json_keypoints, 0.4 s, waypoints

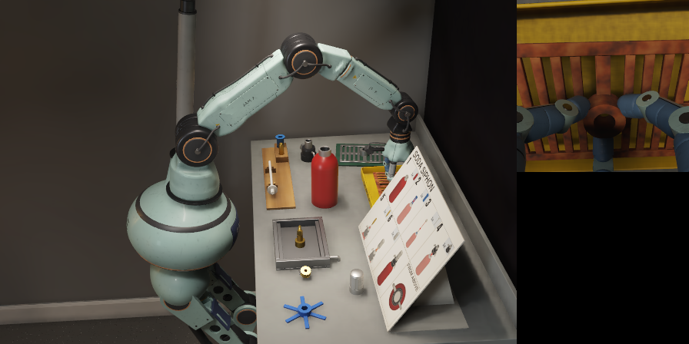R 566 68 57, 0 0 -100, 54 84 0, 27, tips 0 -20 145, 19 11 146, -19 12 147. Base. Camera 169 -1586 1124, -1 85 -52, 100 -1 -5
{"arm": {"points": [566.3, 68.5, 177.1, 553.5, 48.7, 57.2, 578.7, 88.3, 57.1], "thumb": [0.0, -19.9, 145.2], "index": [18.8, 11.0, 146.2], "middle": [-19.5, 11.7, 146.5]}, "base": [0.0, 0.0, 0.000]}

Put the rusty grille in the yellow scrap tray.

{"arm": {"points": [568.1, 68.2, 143.5, 559.5, 54.4, 23.6, 576.7, 81.9, 23.5], "thumb": [0.0, -1.4, 136.2], "index": [-11.2, -2.0, 127.2], "middle": [10.9, -3.0, 126.5]}, "base": [0.1, -0.1, 0.000]}
